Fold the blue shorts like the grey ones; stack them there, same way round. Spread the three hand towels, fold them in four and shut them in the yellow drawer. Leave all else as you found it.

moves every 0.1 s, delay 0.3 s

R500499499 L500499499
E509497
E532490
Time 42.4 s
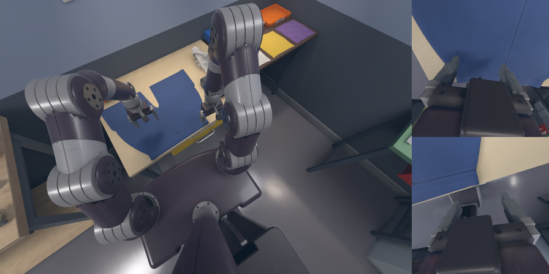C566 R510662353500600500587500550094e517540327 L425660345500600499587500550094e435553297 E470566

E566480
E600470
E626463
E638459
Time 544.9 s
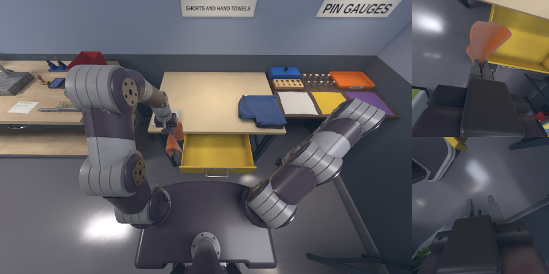C558 R607696315500600498556502583035e602569312 L457649353500600500600500500008e456540305 E500558

hold
hold
hold
hold
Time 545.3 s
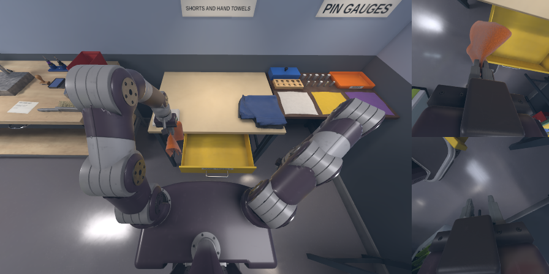C558 R607696315500600498556502583035e602569312 L457649353500600500600500500008e456540305 E500558

hold
hold
hold
hold
hold
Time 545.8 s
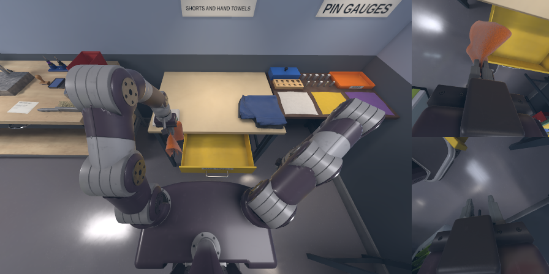C558 R607696315500600498556502583035e602569312 L457649353500600500600500500008e456540305 E500558

hold
L509500500500500499500
L520500500500500498500
L532501501500500496500
L540501502500500495500
L544502503500501495500
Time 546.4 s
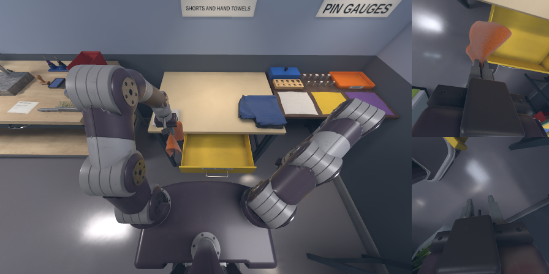C558 R607696315500600498556502583035e602569312 L458649353501600500600499500008e456540305 E500558

L544503502500501495500
L543504502500500494500
L544504502500500494500
L544504502500501493500
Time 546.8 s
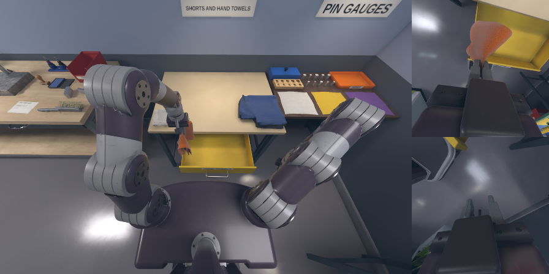C558 R606696315500600497556502583035e602569313 L474650354504600500600496500008e462542307 E500558

L544504501501501492500
L544505501501500492500
L544506501500500492500
L544508501500500492500
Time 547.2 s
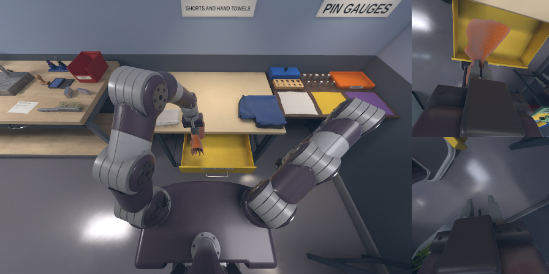C558 R606696315500600497556502583035e602569313 L492652355511599499599489499008e470545309 E500558

L544508502501500492500
L544508502501500492500
L543509501500500492500
L541511500500500492500
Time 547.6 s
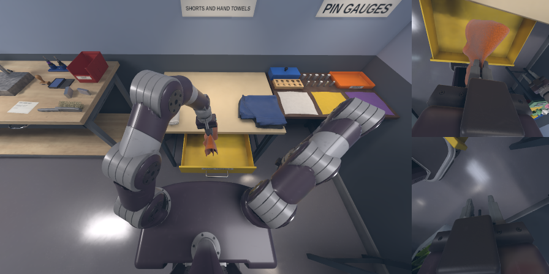C558 R606696315500600497556502583035e602569313 L511655356520598499598480499008e477549312 E500558

L540512500501500493500
L540515501501500493500
L539517501500500493500
L538520500500500493500
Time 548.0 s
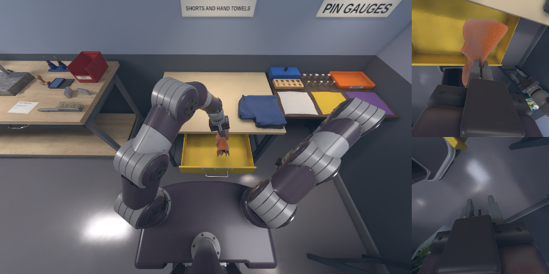C558 R606696315500600497556502583035e602569313 L529659356528596499596472499008e485555315 E500558

L536521500501500494500
L530519500501499495500
L522515500501499495500
L512507500
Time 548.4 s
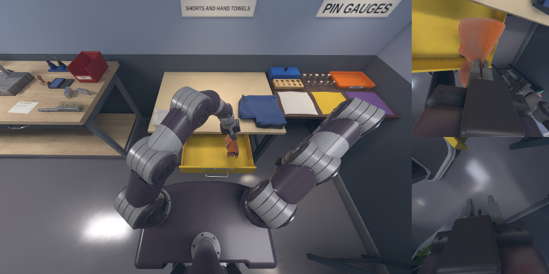C558 R606696315500600497556502583035e601569313 L545667356536593499593464499008e494565317 E500558

hold
hold
hold
hold
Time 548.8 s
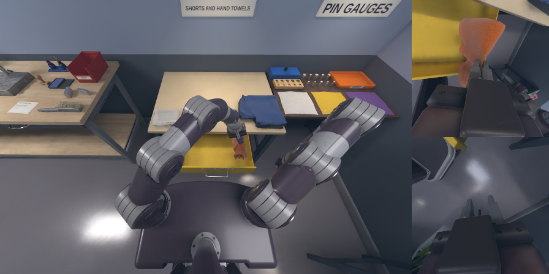C558 R606696315500600497556502583035e601569313 L555674356540592500592460499008e499572318 E500558

hold
L498499500
hold
L499499500
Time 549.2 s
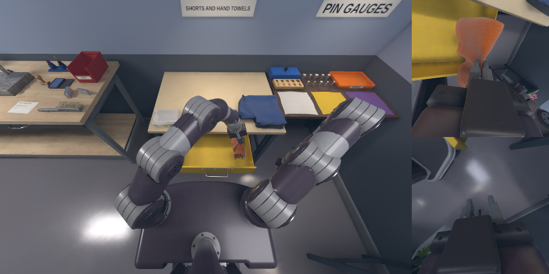C558 R606696315500600497556502583035e601569313 L555674357540591500591460499008e499572318 E500558

hold
hold
hold
hold
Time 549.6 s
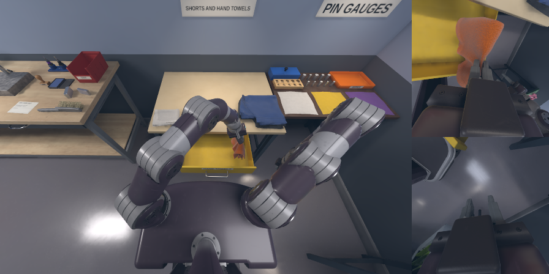C558 R606696315500600497556502583035e601569313 L555674357540591500591460499008e499572319 E500558

hold
hold
hold
hold
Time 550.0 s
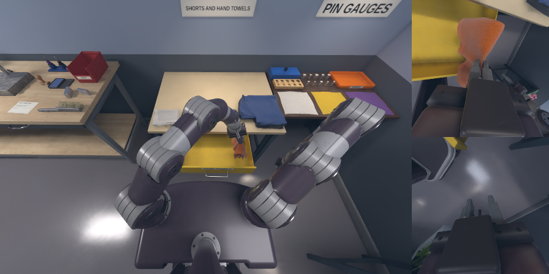C558 R606696315500600497556502583035e601569313 L555674357540591500591460499008e499573319 E500558

hold
hold
hold
hold
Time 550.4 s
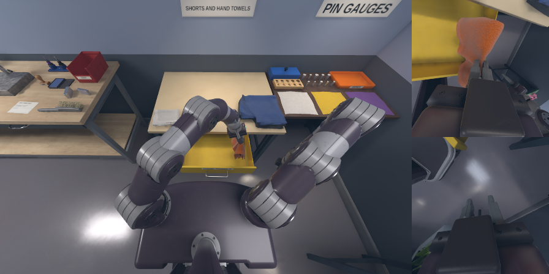C558 R606696315500600497556502583035e601569313 L555674357540591500591460499008e499573319 E500558

hold
hold
hold
hold
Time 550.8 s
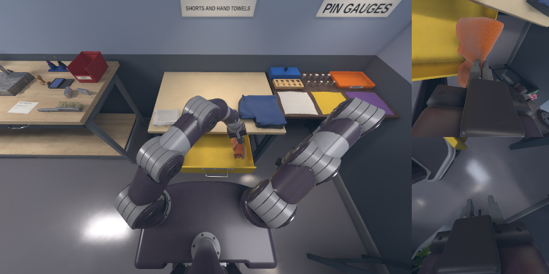C558 R606696315500600497556502583035e601569313 L555674357540591500591460499008e499573319 E500558

hold
hold
hold
hold
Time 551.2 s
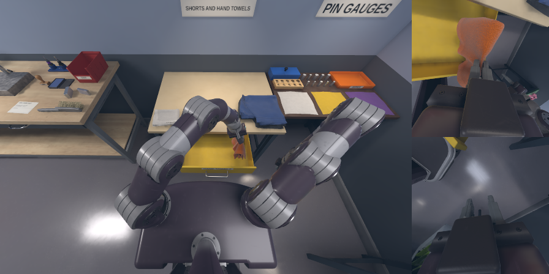C558 R606696315500600497556502583035e601569313 L555674357540591500591460499008e499573319 E500558

hold
hold
hold
hold
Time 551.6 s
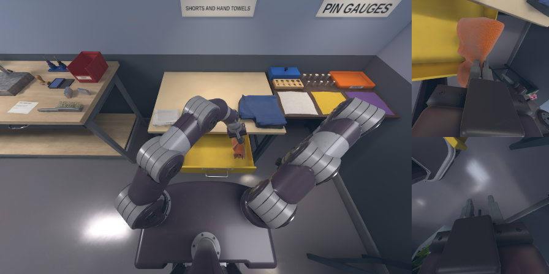C558 R606696315500600497556502583035e601569313 L555674357540591500591460499008e499573319 E500558

hold
hold
hold
hold
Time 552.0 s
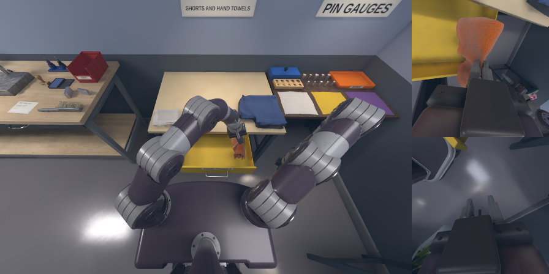C558 R606696315500600497556502583035e601569313 L555674357540591500591460499008e499573319 E500558

L505503500500501498500
L512508500500501496500
R499500499 L516514500500500494500
L517519500501500492500
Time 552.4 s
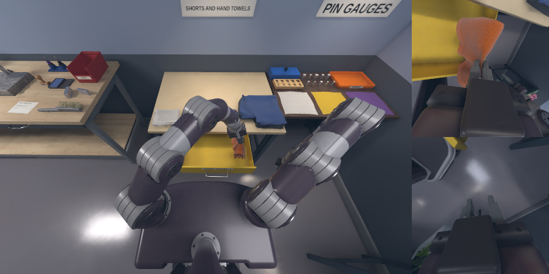C558 R606696315500600497556502583035e601569313 L555674357541591500591459499008e499573319 E500558

L512522500501500491500
L505524500501500492500
L499525500500500493500
L494525500500500494500
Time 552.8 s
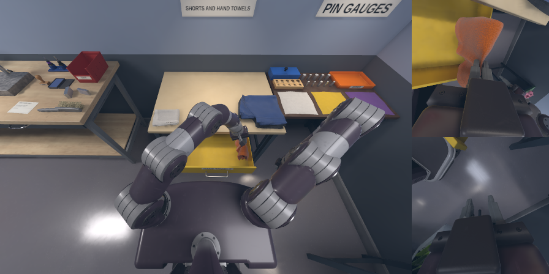C558 R606697315500600497556502583035e601569313 L562681357548588500588452498008e501580320 E500558

L487523499500500495500
L482521499501500496500
L479520499501500496500
L479520499500500497500
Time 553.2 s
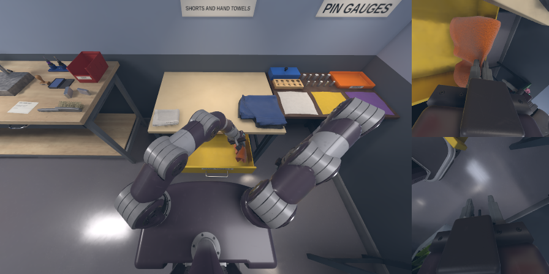C558 R606697315500600497556502583035e601569313 L561692357555584499584445498008e500590322 E500558

L479519499500500497500
L479518499
L478519499500500498500
L478519499
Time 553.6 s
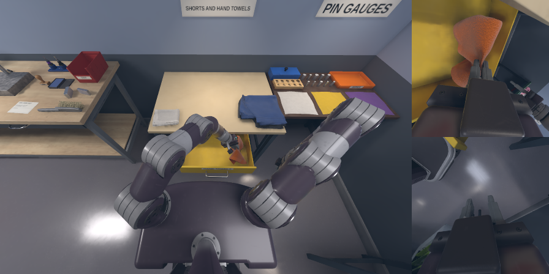C558 R606697315500600497556502583035e602569313 L553701357559581500581441498008e496597324 E500558

L477518498
L477517499501499499500
L478518499
L478517499500500499500
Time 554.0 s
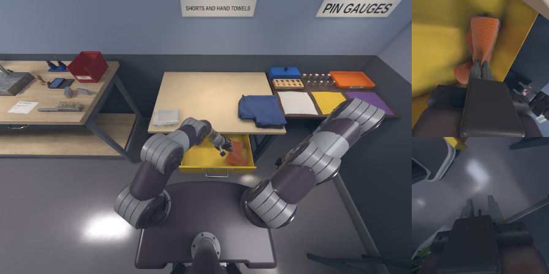C558 R606697315500600497556502583035e602569313 L544709357560580499580440498008e490604326 E500558

L481514499
L485510499
L492505500
L497501499
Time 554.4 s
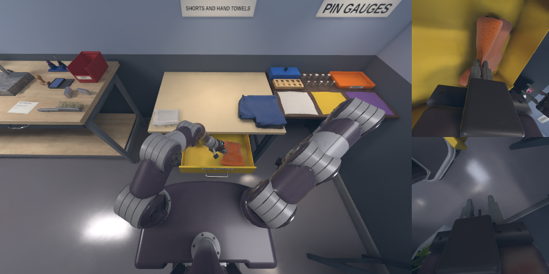C558 R606697315500600497556502583035e602569313 L535716357561579500579439498008e485609327 E500558

L499499499
hold
L499499499500500499500
L498499499
L492501499500500501500
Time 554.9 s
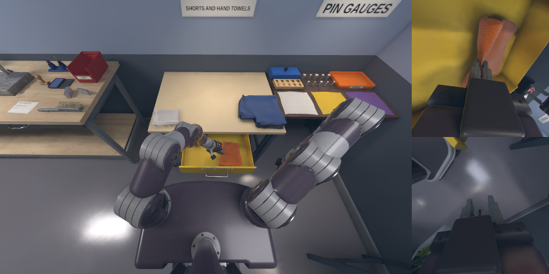C558 R606697315500600497556502583035e602569313 L533719357561579500579439498008e483612327 E500558

L485503500500500503500e496497506
L476505500500500504500
L469505501500500506500
L466504501500500508500
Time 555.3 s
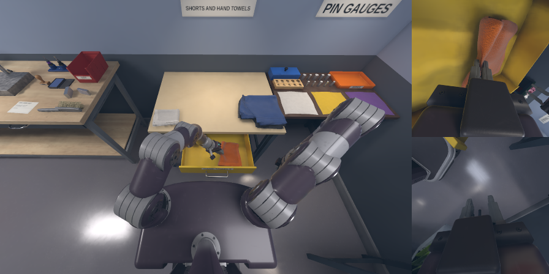C558 R606697315500600497556502583035e602569313 L530719357560580500580440498008e482612328 E500558

L466503500499500510500
L465502500498501511500
L464501500498501512500
L464502500498501513500
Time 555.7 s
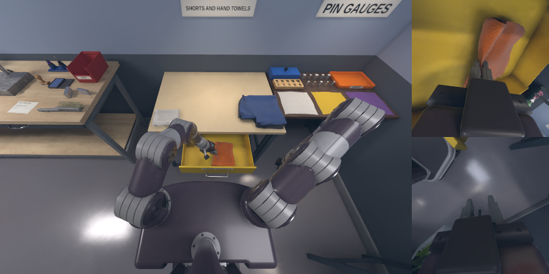C558 R606697315500600497556502583035e602569313 L518722358553585500585447498008e478610330 E500558

L464501500499500514500
L464501500499500515500
L464500500499500516500
L469500499499500514500
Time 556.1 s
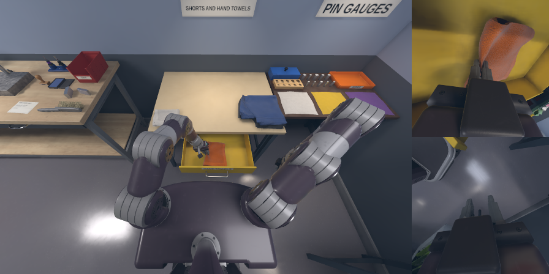C558 R606697315500600497556502583035e602569313 L504722358538592497592462498008e474606334 E500558

L477500499499500511500
L487500499
L495500499500500503500
hold
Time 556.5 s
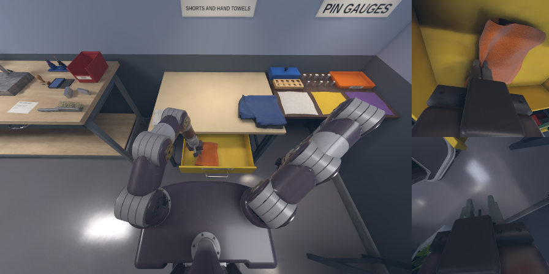C558 R607697315500600497556502583035e602569313 L490723359520598495598479499008e472601337 E500558

hold
L498496498500500502522
L498492498500500504524
L498483498500500504500
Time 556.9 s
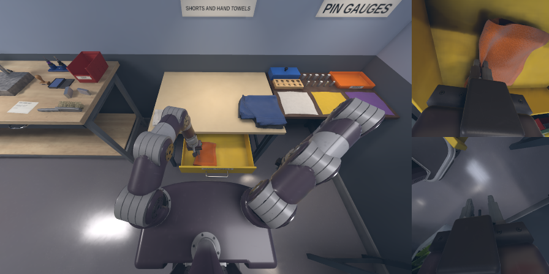C558 R606697315500600497556502583035e602569313 L488723359517598495599483499008e472600338 E500558

L499475497500500504500
L501471497501500504500
L503473497501500504500
L506478498501500503500
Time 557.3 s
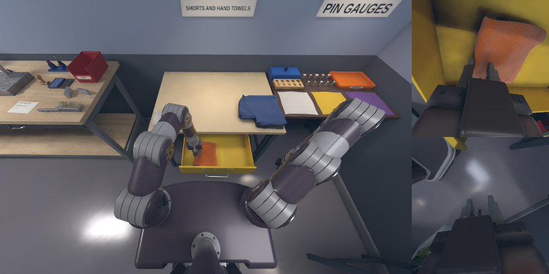C558 R606697315500600497556502583035e602569312 L488718358513599495599487499032e474597338 E500558

R499499499 L509482499501500503503
L514485498501500503500
L520486498501500503500
L525488497501500504500
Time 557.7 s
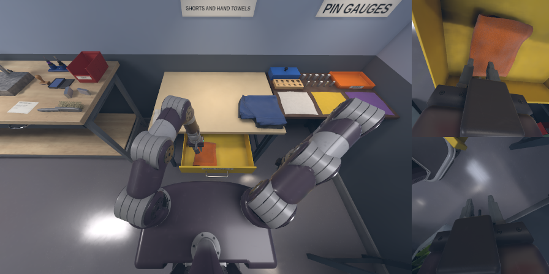C558 R606697315500600497556502583035e602569313 L490707358507600497600493499032e477586336 E500558

L528491498501500504500
L526494499
L521497499501500501500
L512498499
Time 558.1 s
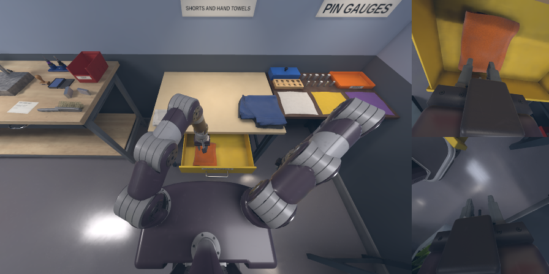C558 R606697315500600497556502583035e602569313 L499702357501600499600499498035e484581332 E500558

hold
hold
hold
hold
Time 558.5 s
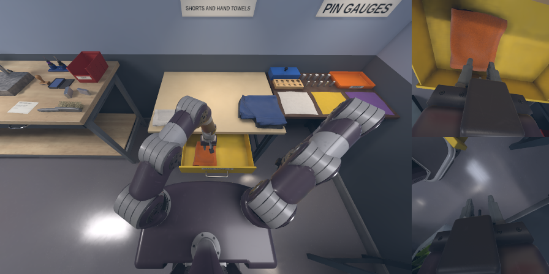C558 R606697315500600497556502583035e602569313 L506701357499600500600501498035e491581329 E500558

L504504499500499501500
L510508499500499503500
L515513499500499504500
L518517499500499505500
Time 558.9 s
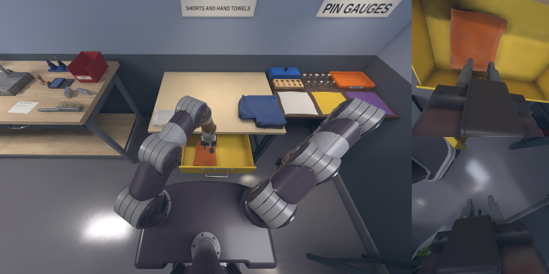C558 R606697315500600497556502583035e602569313 L506701357500600500600500499035e491581329 E500558

L516520499501499505500
L513522499501499505500
L510523499500499504500
L508524499500500503500
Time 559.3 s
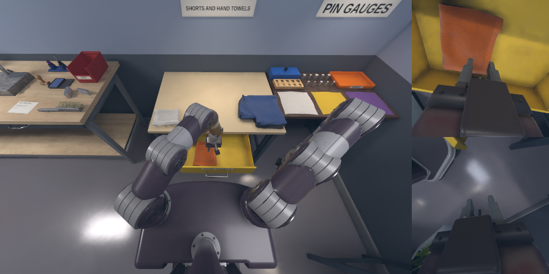C558 R606697315500600497556502583035e602569313 L513708357493600499600507500035e496589329 E500558

L505521499
L503516499501500501500
L501508499
hold
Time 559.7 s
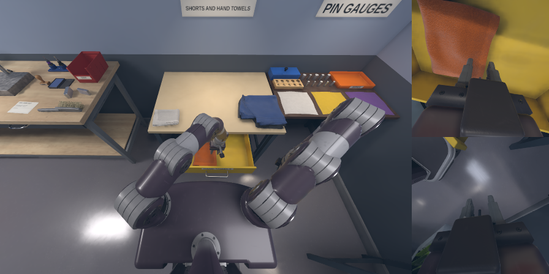C558 R606697315500600497556502583035e601569313 L517718357487599499599513501035e502601328 E500558

hold
hold
L495504499500500500509
L492508499500501500500
hold
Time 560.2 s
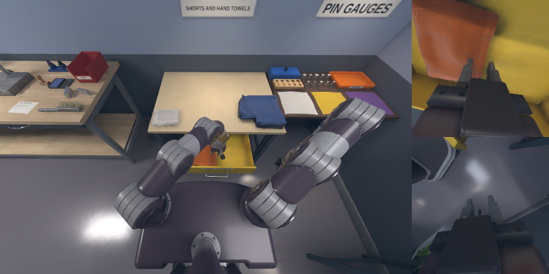C558 R606697315500600497556502583035e602569313 L518721357486599500599514501035e503605327 E500558

L498501500
hold
hold
hold
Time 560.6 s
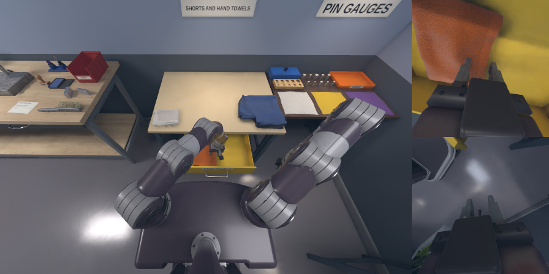C558 R606697315500600497556502583035e602569313 L516724357486599500599514500044e502607328 E500558

hold
L499500499
L499502499
L499504499
L499505500
L499506499
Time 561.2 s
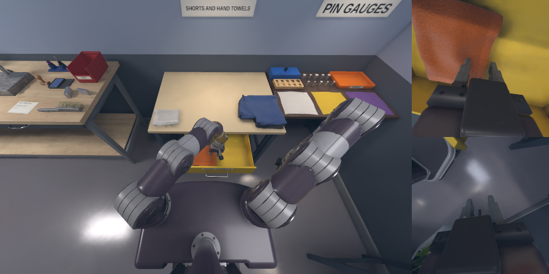C558 R606697315500600497556502583035e602569313 L516724357486599500599514500044e502607328 E500558

L499506499
L499498499
L500497499
hold
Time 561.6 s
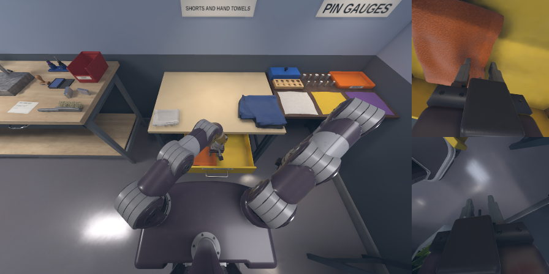C558 R606697315500600497556502583035e602569313 L516726357486599500599514500044e502609328 E500558

hold
hold
hold
hold
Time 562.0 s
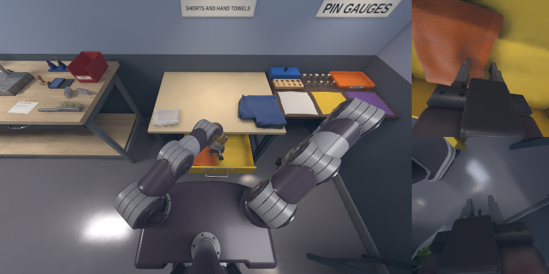C558 R606697315500600497556502583035e602569313 L516726357485599500599515500044e502609328 E500558

hold
L499500499
hold
L499500499500500499494
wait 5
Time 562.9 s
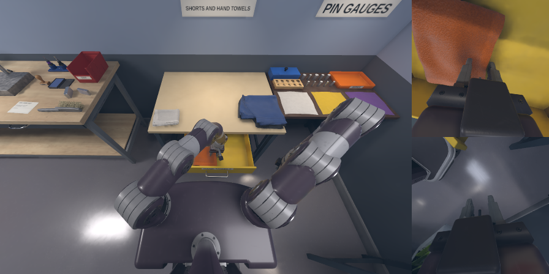C558 R606697315500600497556502583035e602569313 L516726357486599500599514500038e502609328 E500558

hold
hold
L500501499
hold
L500500499
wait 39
L499501499500500500490
L499500499500500500490
hold
L500501499500500499503
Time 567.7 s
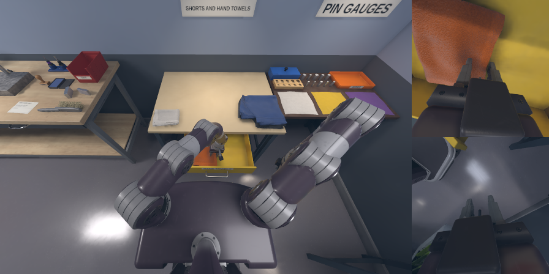C558 R606697315500600497556502583035e602569313 L516726357486599500599514500038e502609328 E500558

L500501499500500499495
L499500499500500499490
hold
L499501499500500500503
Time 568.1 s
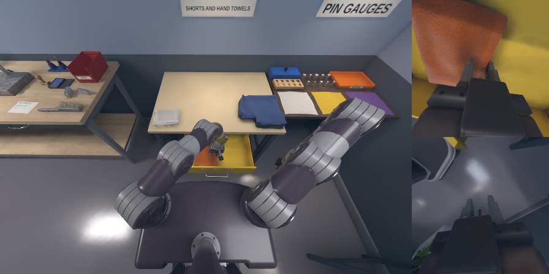C558 R606697315500600497556502583035e602569313 L516726357486599500599514500032e502609328 E500558

L499500499500499500495
L499500499500499500490
hold
L500501499500500499503
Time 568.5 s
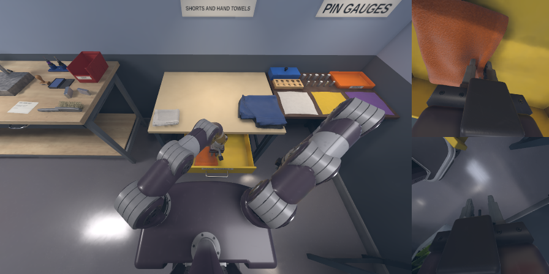C558 R606697315500600497556502583035e602569313 L516726357486599500599514500025e502609328 E500558

L500501499500500499495
L499500499500500500491
L499500499500500500494
hold
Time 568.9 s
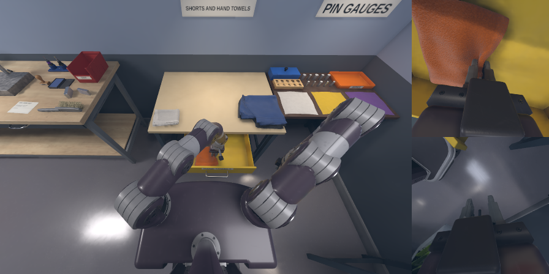C558 R606697315500600497556502583035e602569313 L516725357486599500599514501019e502609328 E500558

hold
hold
L499500498
hold
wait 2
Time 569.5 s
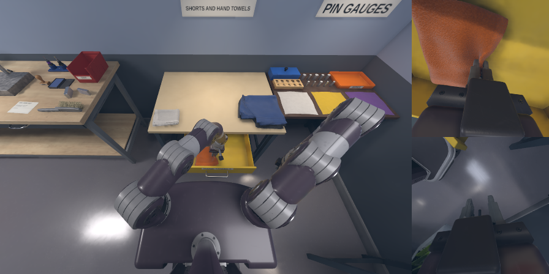C558 R606697315500600497556502583035e602569313 L516725357486599500599514500009e502609328 E500558

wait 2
L496495499
L493489499
L490483499
L487479499
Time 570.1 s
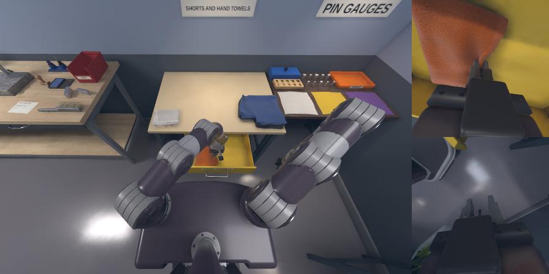C558 R606697315500600497556502583035e602569313 L516725356486599500599514500009e502609328 E500558

L484478499500500499500
L483479499
L481481499500500498500
L480481500500500498500
